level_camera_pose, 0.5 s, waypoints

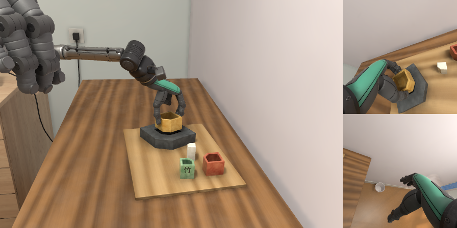R -155 71 263, 0 100 0, 95 0 -30, 96, tips 15 -12 123, 21 106 124, 4 106 125, -13 107 122, -28 104 102. L 2 367 824, 2 100 0, -81 2 -58, 52, tips 15 -11 124, 24 -78 126, 7 -78 125, -10 -43 56, -22 -41 51. Base. Camera 1252, 1 40 92, 100 -3 0
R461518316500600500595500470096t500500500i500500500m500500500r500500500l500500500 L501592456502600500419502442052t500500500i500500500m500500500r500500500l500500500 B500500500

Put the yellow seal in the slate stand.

L500592457502600501420502441037t504467493i498517497m499515496l501501501
